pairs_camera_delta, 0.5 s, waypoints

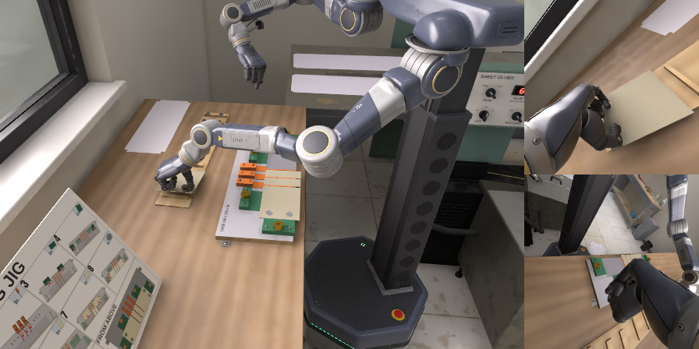R -21 -308 1384, -1 80 59, 64 46 -62, 0, tips 21 44 81, 18 48 125, 6 44 75, -9 40 67, -23 39 60. L -248 45 1163, 0 80 59, 99 9 -11, 18, tips 17 -23 107, 17 -69 107, 6 -44 69, -10 -41 61, -21 -40 55. Base. Camera 1578, 1 -80 -60

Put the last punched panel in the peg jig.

R: position x=+0 y=+0 z=+0 thumb thumb_x=+1 thumb_y=+0 thumb_z=+0 index index_x=+0 index_y=+0 index_z=+0 middle middle_x=+0 middle_y=+0 middle_z=+0 ring ring_x=+0 ring_y=+0 ring_z=+0 little little_x=+0 little_y=+0 little_z=+0 | L: position x=+0 y=-12 z=-8 grip=-4 thumb thumb_x=+0 thumb_y=-2 thumb_z=-1 index index_x=+0 index_y=+4 index_z=-1 middle middle_x=+0 middle_y=+0 middle_z=+1 ring ring_x=+0 ring_y=+0 ring_z=+1 little little_x=+0 little_y=+0 little_z=+0
